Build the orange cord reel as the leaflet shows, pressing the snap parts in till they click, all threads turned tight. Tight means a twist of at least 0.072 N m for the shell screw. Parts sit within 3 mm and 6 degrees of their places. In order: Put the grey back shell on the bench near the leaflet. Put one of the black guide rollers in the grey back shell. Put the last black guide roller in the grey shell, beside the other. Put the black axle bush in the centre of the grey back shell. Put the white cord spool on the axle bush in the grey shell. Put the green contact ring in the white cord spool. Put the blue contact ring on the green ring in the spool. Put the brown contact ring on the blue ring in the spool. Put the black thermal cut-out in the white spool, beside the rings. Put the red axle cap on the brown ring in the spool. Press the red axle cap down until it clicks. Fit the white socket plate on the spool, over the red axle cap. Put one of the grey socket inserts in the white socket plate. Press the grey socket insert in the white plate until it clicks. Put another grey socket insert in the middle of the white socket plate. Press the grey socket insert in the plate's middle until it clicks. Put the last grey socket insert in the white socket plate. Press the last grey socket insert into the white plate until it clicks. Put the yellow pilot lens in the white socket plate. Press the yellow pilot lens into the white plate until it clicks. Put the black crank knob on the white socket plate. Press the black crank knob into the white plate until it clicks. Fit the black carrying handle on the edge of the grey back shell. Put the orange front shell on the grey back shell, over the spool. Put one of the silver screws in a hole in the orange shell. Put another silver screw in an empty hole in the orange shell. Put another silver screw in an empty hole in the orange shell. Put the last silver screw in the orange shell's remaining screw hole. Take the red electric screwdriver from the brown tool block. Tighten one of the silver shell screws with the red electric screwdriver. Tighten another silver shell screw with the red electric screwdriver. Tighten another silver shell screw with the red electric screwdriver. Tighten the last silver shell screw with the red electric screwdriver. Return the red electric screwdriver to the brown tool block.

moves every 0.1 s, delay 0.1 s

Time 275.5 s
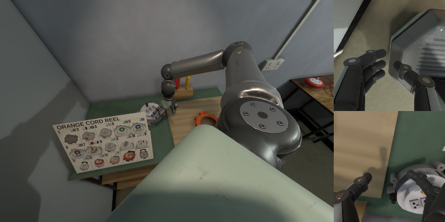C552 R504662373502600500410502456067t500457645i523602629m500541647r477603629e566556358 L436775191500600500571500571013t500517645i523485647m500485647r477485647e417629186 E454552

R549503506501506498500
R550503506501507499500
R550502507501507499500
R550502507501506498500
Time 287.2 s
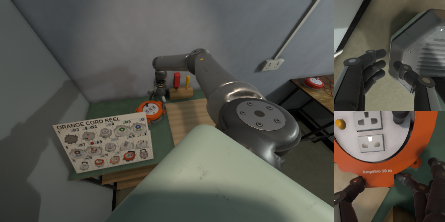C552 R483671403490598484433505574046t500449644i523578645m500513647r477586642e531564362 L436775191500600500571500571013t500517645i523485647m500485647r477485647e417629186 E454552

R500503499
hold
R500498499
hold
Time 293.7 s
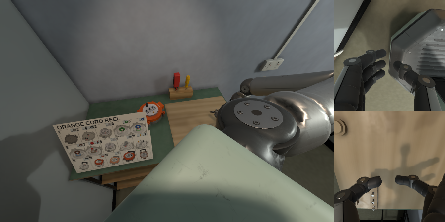C552 R589668354497600501468498595022t500478629i523603629m500517631r477602629e617545307 L435776192500600500571500571013t500517645i523485647m500485647r477485647e416629186 E454552

R533505484501504498500t500503498i500498501m500493497r500499501e506496480
R523506488501503499500t500501500i500499500m500499500r500500499
R513509493501502500500t500502499m500498499
R507507496t500502500i500502499m500503501
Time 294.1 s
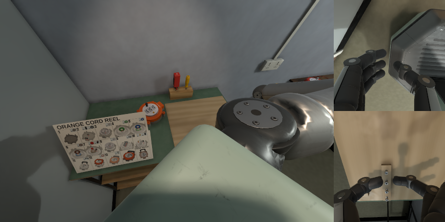C552 R602671348498600502473497596016t500480629i523601630m500514630r477601631e619543298 L435775192500600500571500571013t500517645i523485647m500485647r477485647e416629186 E454552

R502502498m500503501r500504496
R500499499500500499500r500504496
Rr500504496
Rr500504496
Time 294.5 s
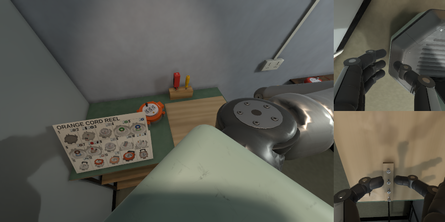C552 R603672348499600503474497596017t500481629i523603629m500517630r477599632e620544298 L435775192500600500571500571013t500517645i523485647m500485647r477485647e416629186 E454552

R499504500r500504496
R499511500r500504496
R500513500
R500511500
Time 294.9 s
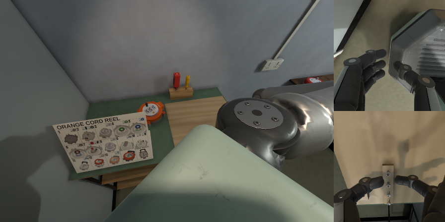C552 R603675348499600502474498597018t500482628i523603629m500517631r477599633e619545300 L435775192500600500571500571013t500517645i523485647m500485647r477485647e416629186 E454552

R499507499
R499502499r500504496
hold
hold
hold
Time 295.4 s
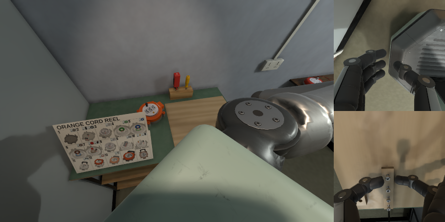C552 R603678348499600503474497597018t500482628i523603629m500517631r477598633e619547302 L435775192500600500571500571013t500517645i523485647m500485647r477485647e416629186 E454552

Rr500504496
hold
R499500500
hold
Rr500504496
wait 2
R500498498t500502500m500498500
R501498498t500505500m500495500r500505496
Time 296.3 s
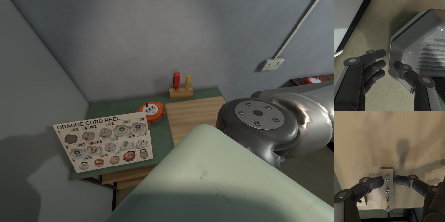C552 R603678348499600503474497596018t500482628i523603629m500517631r477598633e619547302 L435775192500600500571500571013t500517645i523485647m500485647r477485647e416629186 E454552

hold
Rm500495500
Rt500503501m500495500
Rt500503501m500495500
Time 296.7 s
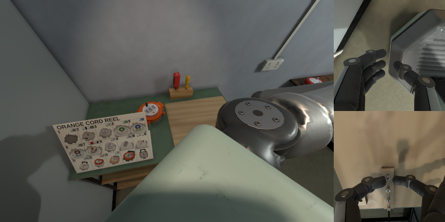C552 R603678348499600503474497596009t500486628i523603629m500512631r477601631e619547302 L435775192500600500571500571013t500517645i523485647m500485647r477485647e416629186 E454552

Rt500503500m500495500
Rt500504500m500495500
Rt500500499m500499500
Rt500502498i500499501m500496497r500500499
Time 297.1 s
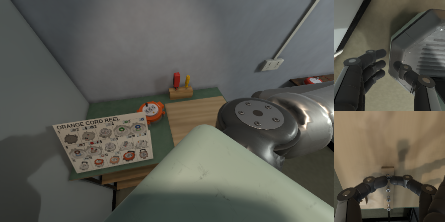C552 R603678348499600503474497596002t500488630i523603629m500508631r477602630e619547302 L435775192500600500571500571013t500517645i523485647m500485647r477485647e416629186 E454552

Rt500503497i500495504m500493495r500497503
Ri500494505r500493506
Rt500504498i500494505r500493506
Ri500494505r500493506
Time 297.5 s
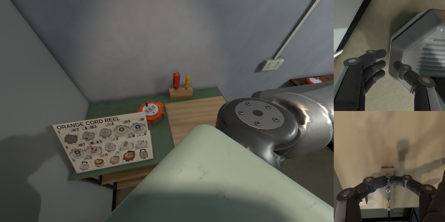C552 R603678348499600503474497596002t500488629i523599632m500508631r477598633e619547302 L435775192500600500571500571013t500517645i523485647m500485647r477485647e416629186 E454552

Ri500494505r500494504
R500498498i500493505r500496503
R500496498
R500494499
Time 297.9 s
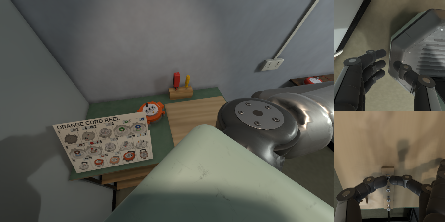C552 R603678348499600503474497596002t500488629i523592638m500508631r477589640e619547301 L435775192500600500571500571013t500517645i523485647m500485647r477485647e416629186 E454552

R500492499i500496502r500501500
R500489499
R497486500i500495503
R493483501i500495503r500498501
